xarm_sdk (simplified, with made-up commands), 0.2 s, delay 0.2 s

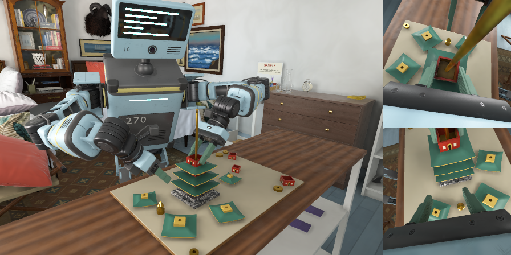R 573 -58 126, -24 62 -75, 93 36 0, 65. L 550 76 151, 24 -63 -74, -93 -35 0, 44. Base. Camera 1223 -213 477, -89 35 -29, 37 93 2
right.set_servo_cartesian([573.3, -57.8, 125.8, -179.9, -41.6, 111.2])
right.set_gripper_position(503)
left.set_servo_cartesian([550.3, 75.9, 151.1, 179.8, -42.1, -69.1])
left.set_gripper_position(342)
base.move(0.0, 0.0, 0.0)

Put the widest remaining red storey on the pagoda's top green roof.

right.set_servo_cartesian([573.4, -57.8, 125.4, -179.9, -41.6, 111.2])
left.set_servo_cartesian([550.2, 75.8, 150.1, 179.8, -42.1, -69.1])
left.set_gripper_position(427)
base.move(-0.1, -0.1, 0.0)
